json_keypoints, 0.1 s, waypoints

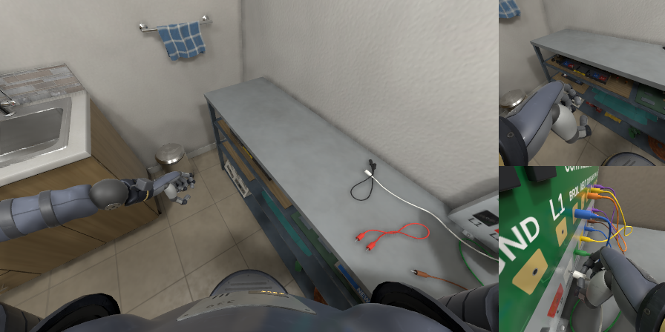R 185 -780 71, 24 -49 -84, -90 -43 -1, 1, tips 18 35 107, 18 56 109, 6 45 62, -10 44 55, -23 42 50. L 411 182 90, -10 -57 -82, -98 18 0, 13, tips 17 -27 107, 17 -67 107, 7 -44 74, -10 -40 66, -22 -39 60. Base. Head -2 52. Camera 125 -2 595, 62 -2 -79, -3 -100 0
{"right": {"points": [156.7, -720.7, 171.3, 194.9, -775.1, 70.9, 175.8, -784.2, 70.7], "thumb": [18.1, 34.6, 106.7], "index": [18.3, 56.5, 109.1], "middle": [6.3, 45.1, 62.5], "ring": [-10.4, 43.7, 55.3], "little": [-22.5, 41.8, 50.4]}, "left": {"points": [423.5, 249.9, 188.2, 395.2, 185.0, 89.9, 427.7, 179.2, 90.0], "thumb": [16.8, -27.3, 106.7], "index": [17.3, -67.1, 107.2], "middle": [6.5, -43.6, 74.0], "ring": [-10.0, -40.2, 66.2], "little": [-21.6, -39.2, 59.7]}, "base": [0.0, 0.0, 0.000], "head": [-0.033, 0.903]}

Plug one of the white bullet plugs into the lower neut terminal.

{"right": {"points": [155.6, -723.2, 173.3, 194.2, -777.2, 72.8, 176.3, -786.1, 72.7], "thumb": [21.1, 59.9, 89.7], "index": [24.3, 30.7, 88.1], "middle": [6.3, 45.0, 61.7], "ring": [-10.5, 43.8, 55.2], "little": [-21.5, 42.6, 50.5]}, "left": {"points": [422.9, 250.5, 188.7, 394.2, 185.7, 90.4, 427.1, 179.8, 90.4], "thumb": [16.9, -27.2, 107.6], "index": [18.0, -67.4, 107.3], "middle": [6.5, -43.6, 74.2], "ring": [-10.1, -40.4, 66.2], "little": [-21.2, -39.3, 59.2]}, "base": [0.0, 0.0, 0.001]}
